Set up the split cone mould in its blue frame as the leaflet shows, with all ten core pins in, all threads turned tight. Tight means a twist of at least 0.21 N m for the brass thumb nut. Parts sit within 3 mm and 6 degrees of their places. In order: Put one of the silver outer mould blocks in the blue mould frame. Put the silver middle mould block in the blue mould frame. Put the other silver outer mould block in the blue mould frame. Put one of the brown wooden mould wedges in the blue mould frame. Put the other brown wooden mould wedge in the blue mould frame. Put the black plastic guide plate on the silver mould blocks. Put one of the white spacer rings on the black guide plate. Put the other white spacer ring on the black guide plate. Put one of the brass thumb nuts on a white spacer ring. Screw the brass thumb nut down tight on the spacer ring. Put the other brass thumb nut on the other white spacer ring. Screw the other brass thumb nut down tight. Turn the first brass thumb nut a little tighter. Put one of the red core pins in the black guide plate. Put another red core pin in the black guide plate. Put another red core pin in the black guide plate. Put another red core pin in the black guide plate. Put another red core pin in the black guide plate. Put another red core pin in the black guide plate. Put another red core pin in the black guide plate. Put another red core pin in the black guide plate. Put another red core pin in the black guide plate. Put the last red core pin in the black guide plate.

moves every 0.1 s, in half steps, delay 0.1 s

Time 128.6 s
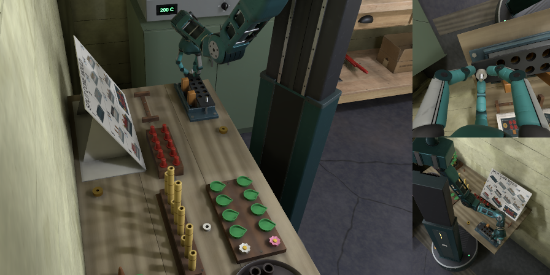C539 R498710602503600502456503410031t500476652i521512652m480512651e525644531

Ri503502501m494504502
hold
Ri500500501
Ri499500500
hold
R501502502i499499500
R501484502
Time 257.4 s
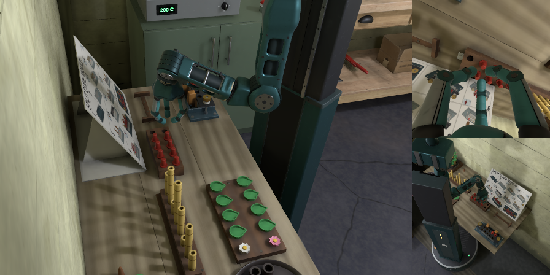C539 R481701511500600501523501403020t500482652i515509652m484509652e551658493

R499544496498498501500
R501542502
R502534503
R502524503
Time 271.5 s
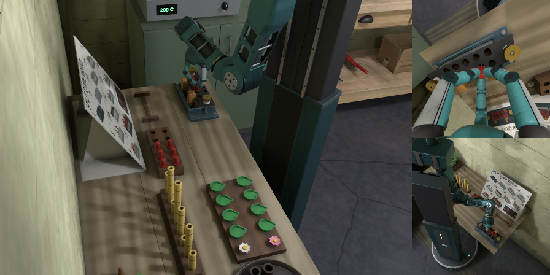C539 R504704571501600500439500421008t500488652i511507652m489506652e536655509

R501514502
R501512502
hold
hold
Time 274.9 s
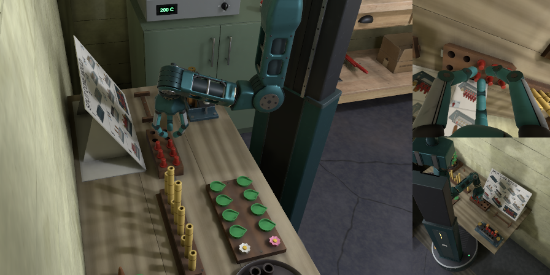C539 R484706501500600500511500401020t500482652i516509653m484509652e552657493

R501534502
R501524502
R502518503
R499510503
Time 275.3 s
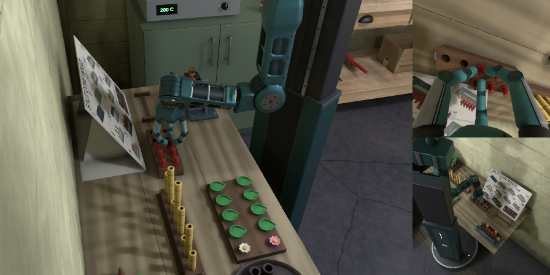C539 R484712501500600500511500401020t500482652i516509653m484509652e553657493

R501504502
hold
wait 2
Rt500504500i496497500m504498500
hold
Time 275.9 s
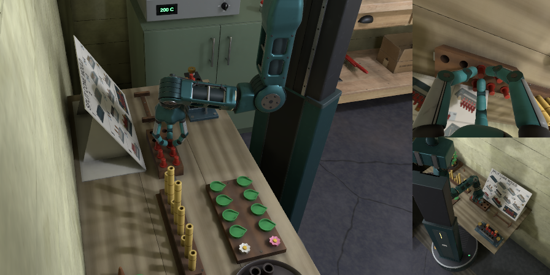C539 R484712501500600500511500401018t500483652i515509653m485509652e553657493

Rt500504500i495497500
Rt500504500i495497500m504498500
Rt500500501i499500499m504498500
Rt500501499i497498498m502499499
Rt500505497i492496495m506497496
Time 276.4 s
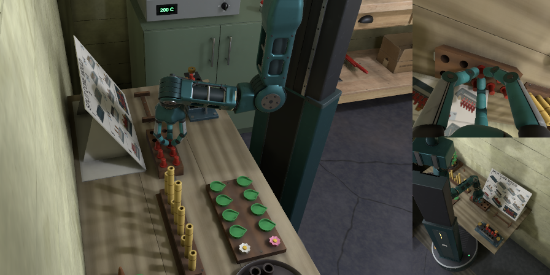C539 R484712501500600500511500401011t500486653i512507653m488507653e553657493

Rt500507496i491495495m507496495
R501492502t500506497
R501472502
R501456502
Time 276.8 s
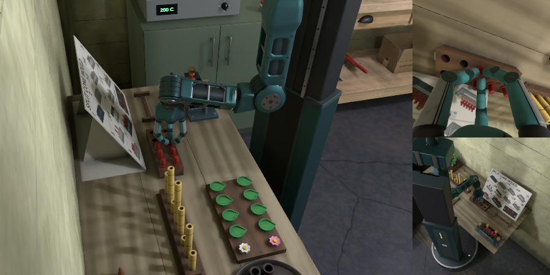C539 R484709501500600500510500401009t500487652i511506652m489506652e553657493

R502450503500502500500
R504452509500504500500
R509462520500508500500
R517474542500514500500
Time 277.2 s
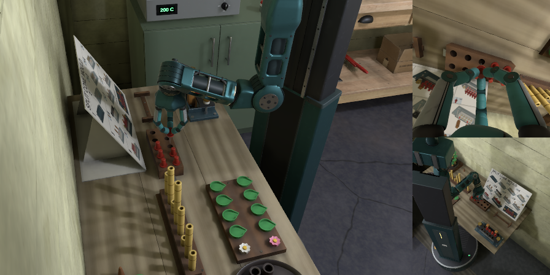C539 R484699503499600500507500400009t500487652i511506652m489506652e551658493

R525484568500522500500
R530488586499528498500
R534490595500532500500
R534490598500534500500t500507497i491494495m508495496
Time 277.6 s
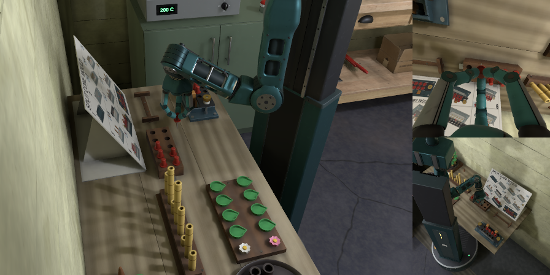C539 R491695520499600499487499401009t500487652i511506652m489506652e552657492

R534492598502534499500i490493494m509495495
R533492601502534499500t500508496i489493494
R533490601502534499500i490493494
R535490600502534499500i490493494
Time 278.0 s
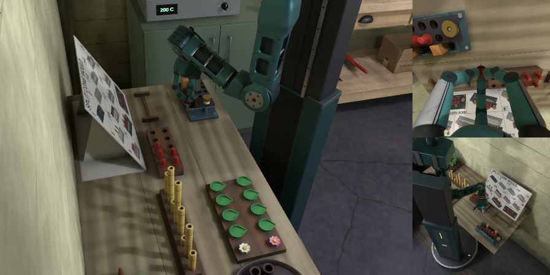C539 R498693541500600499462499408009t500487652i511506652m489506652e546657495

R535490600502534499500
R532494592502530499500
R526498577502524499500
R518508553502516499500
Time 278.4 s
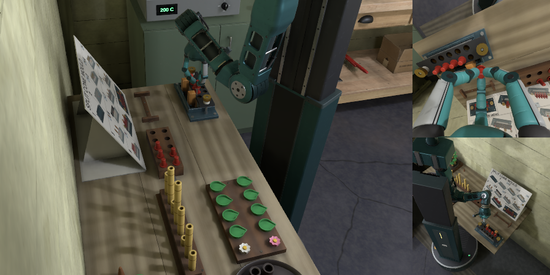C539 R505691561500600499442499419009t500487652i511506652m489506652e539656503

R509520530502508499500
R504522512503504501500t500506497i492494496m508495496
Rt500505498i493495497m506496497
Ri493495497m506496497
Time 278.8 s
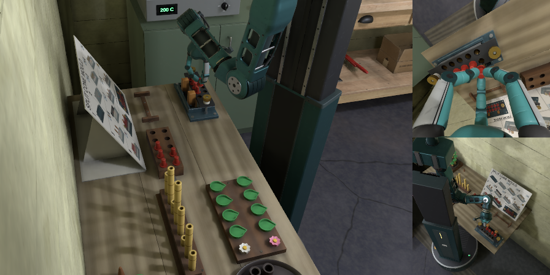C539 R506694564500600500439500421009t500487652i511506652m489506652e539656505

Ri493495496
Ri493495496
R501510502
R503526501
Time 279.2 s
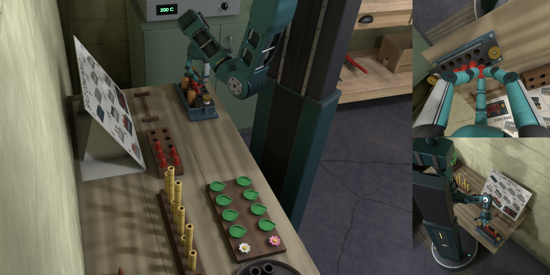C539 R506695564500600501439500421009t500487652i511506653m489506652e539656504

R503536501
R502536503
R502532503
R503524501
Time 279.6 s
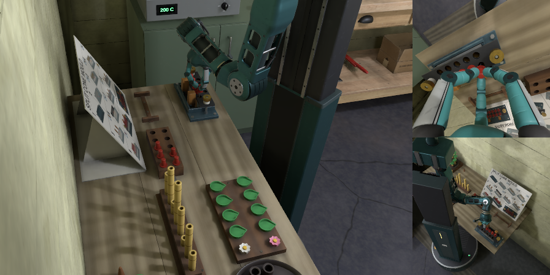C539 R506702564500600500439500421009t500487652i511506653m489506652e540656503

R503518501t500506497i493495496m506496497
R503514501i493495496m506496497
R501508502i493495496m506496497
Ri493495496
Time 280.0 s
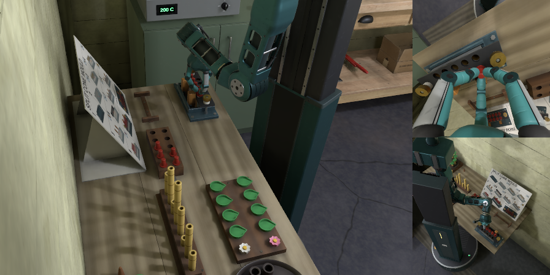C539 R506705564500600501439500421009t500487652i511506653m489507652e540656503

Ri493495496
Ri493495496m506496496
Ri493494496m506496496
Rt500503499i497497498m503498499
Rt500500501i499500500m500500501
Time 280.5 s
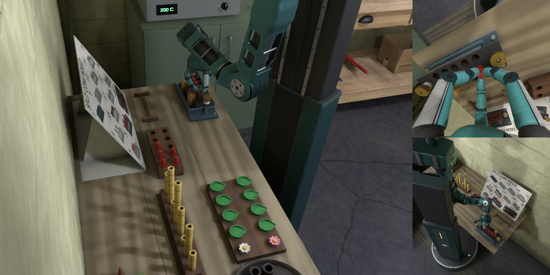C539 R506705564500600501439500421009t500487652i511506653m489507652e540656503

Rt500499500i501500500m499500500
Rt500499500i501501500m499501500
Rt500498499i502501499m498501499
Rt500497499i502501499m497501499
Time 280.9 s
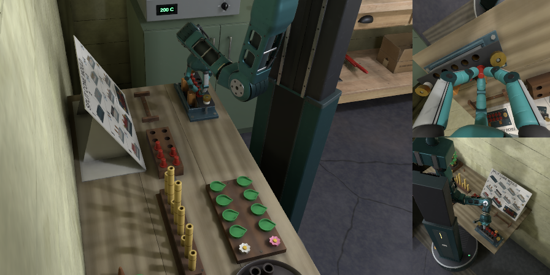C539 R506705564500600501439500421013t500485652i513507653m487508652e540656503

Ri503502500m498501500
Rt500498500
R503492501m499501501
R503474501
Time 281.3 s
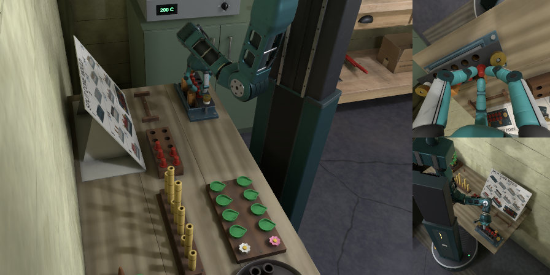C539 R506704564500600501439500421019t500482652i515509653m485509652e540656503

R494464487500494500500
R481466462500484500500
R471480437500476500500
R465494422500468500500
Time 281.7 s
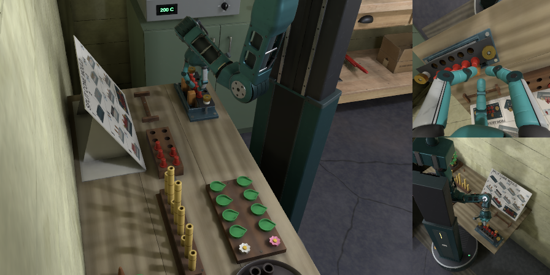C539 R502697556500600501448501415019t500482652i515509653m485509652e542657500

R462504414497466499500
R460506414497466499500
R461506415498464501500
R461506415498464501500
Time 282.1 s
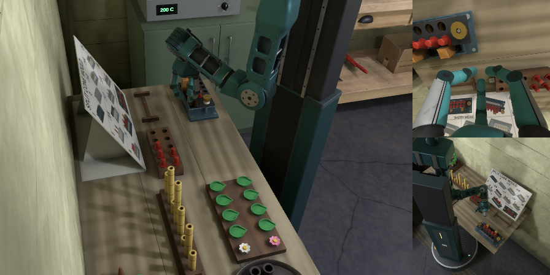C539 R493697537500600501472501404019t500482652i515509653m485509652e547657494

R460506414498466501500
R460504414498466501500
R460506414498464501500
R458506415497464499500
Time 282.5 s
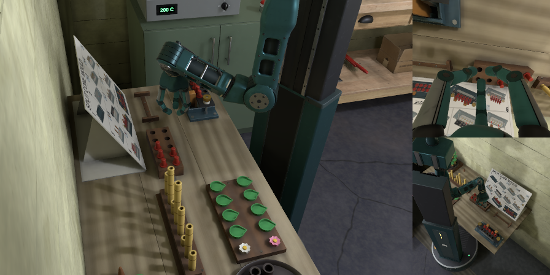C539 R484698517500600501499501400019t500482652i515509653m484509652e548658493

R459506416497466499500
R463506421497470502500
R471514437497478502500
R482528464498486501500
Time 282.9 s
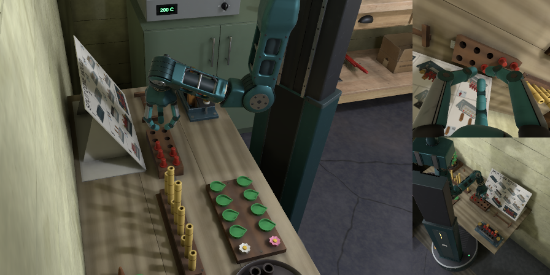C539 R476700500500600501521501402019t500482652i515509653m484509652e545657492

R491540484497492499500
R498544497
R501540502
R504534502
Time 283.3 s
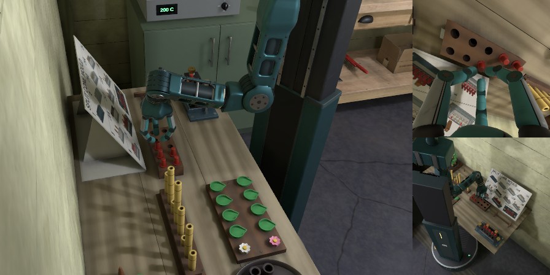C539 R474708498501600500524500403019t500482652i515509653m484509652e545657492

R501524502501500502500
R501516502
R501510502
hold
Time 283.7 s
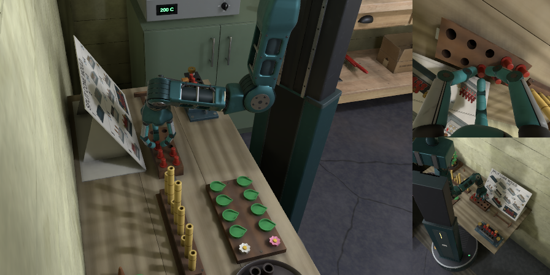C539 R474712498500600500524500403019t500482652i515509653m484509652e545657492

R502502503
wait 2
Rt500504501i495497500m504498500
hold
Rt500505500i495497500m505497500
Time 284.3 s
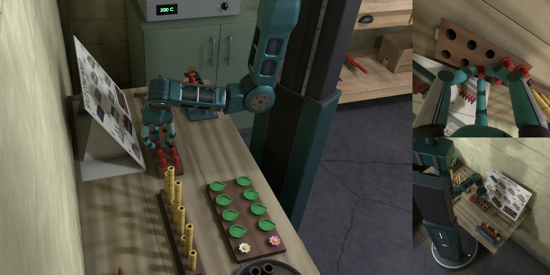C539 R474712498500600500524500403015t500484653i513508653m486508653e545657492

Rt500506500i495497500m505497500
Rt500502499i497498499m502499499
Rt500505497i493496495m506497496
Rt500508495i489494492m510494493
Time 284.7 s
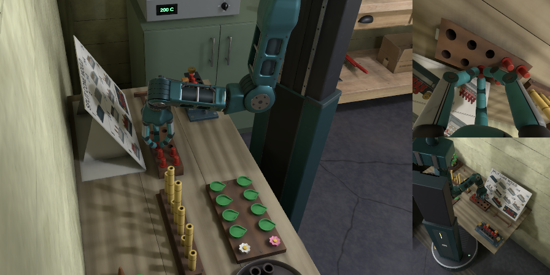C539 R474712498500600500524500403010t500486653i511506654m488507653e545657492

Rt500509495i488493493m511493493
R501490502i489494494
R501472502
R501450502
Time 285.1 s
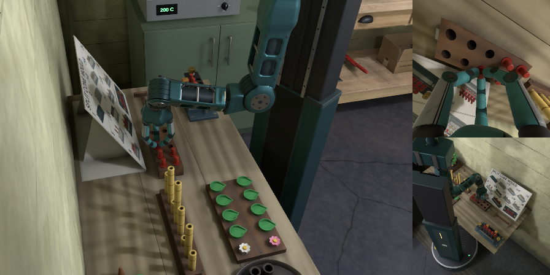C539 R474710498500600500524500403009t500487652i510506652m489506652e545657492

R502430503500504500500
R508426521500510500500
R516438552500518500500
R525460575499526498500
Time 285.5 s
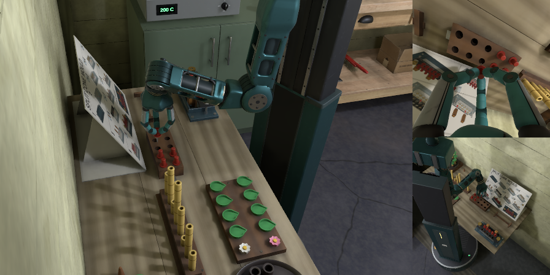C539 R475696501499600500519500402008t500487652i510506652m489506652e543657492

R528482590499532498500
R530494596500536500500
R532496595502536499500
R531496593502536499500
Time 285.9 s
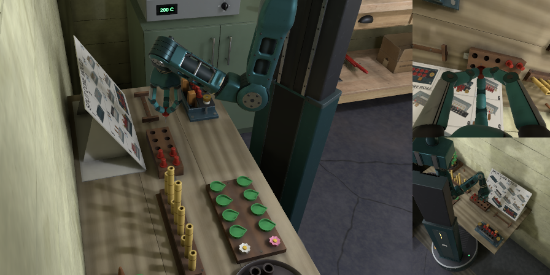C539 R481691521500600499494499400008t500487652i510506652m489506652e542657494

R529496594502536499500
R530496596502536499500
R530498596502534499500
R530498596502534499500
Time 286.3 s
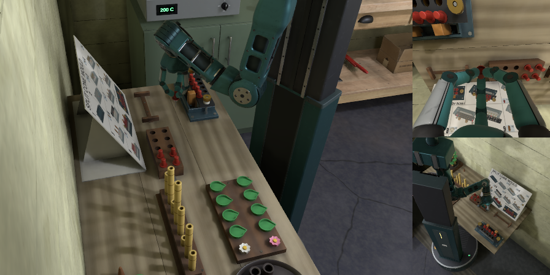C539 R488690541500600499467499406008t500487652i510506652m489506652e537656499

R530496596503536501500
R529496594503536501500
R529496594502534499500
R531496593500534500500
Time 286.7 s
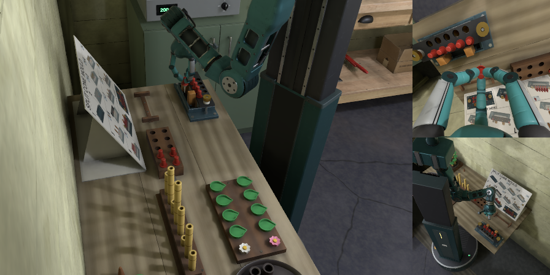C539 R494689562500600500443500418008t500487652i510506652m489506652e531654510

R531496593500536500500
R530496596502536499500
R530496596502532499500
R527508581502528499500
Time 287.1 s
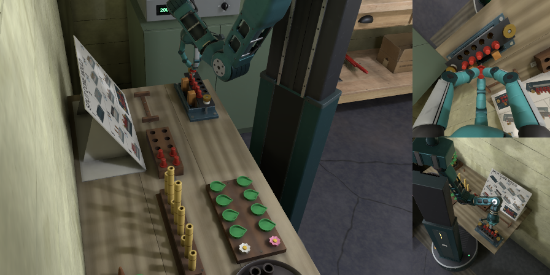C539 R501688582500600500423500436008t500487652i510506652m489506652e526648525

R520530557502520499500
R510540532503512501500
R504538512
R501526502500502500500
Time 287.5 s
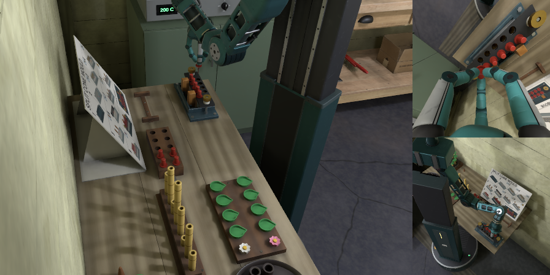C539 R504693593500600500415500447008t500487652i510506652m489506652e526645530

R502514499
hold
hold
hold
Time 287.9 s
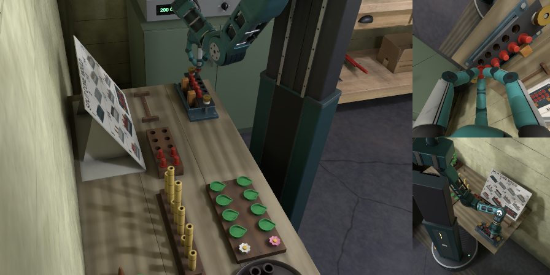C539 R504696593500600500415500447008t500487652i510506652m489506652e526645530

R503520501
R503536501
R503538501
R504534502
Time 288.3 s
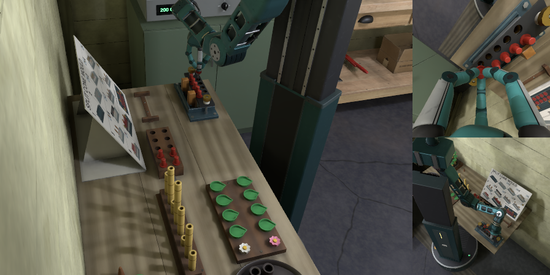C539 R504700593500600500415500447008t500487652i510506652m489506652e526646530

R502528503
R501520502
R501514502
R501512502
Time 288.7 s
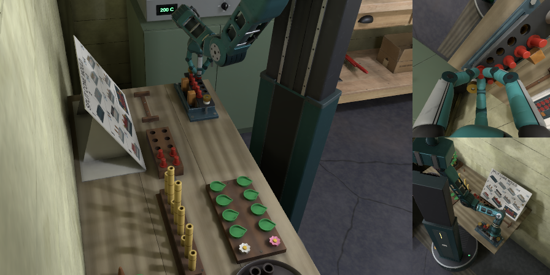C539 R504705593500600500415500447008t500487652i510506652m489506652e526646530

R501508502
hold
hold
hold
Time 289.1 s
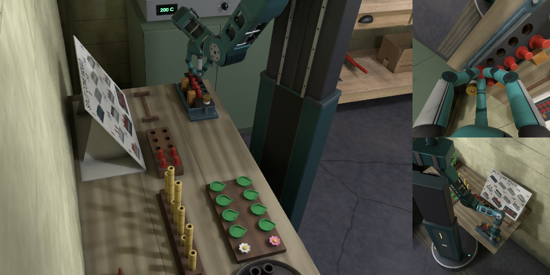C539 R504707593500600500415500447009t500487652i510506652m489506652e526646530

Rt500504498i494497497m506497497
Rt500501500i499500500m501500500
Rt500499500i501500500m499500500
Rt500498500i501501500m499501500
Rt500498499i502501499m498501499
Rt500497500i502501500m498501500
Rt500498500i502501500m498501500
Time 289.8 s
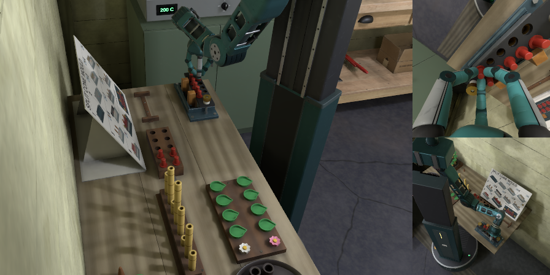C539 R504707593500600500415500447015t500483652i513508652m486508652e526646530

Ri503502500m498501500
R501492502t500499500
R501474502
R501462494500496500500
R499458481500492500500
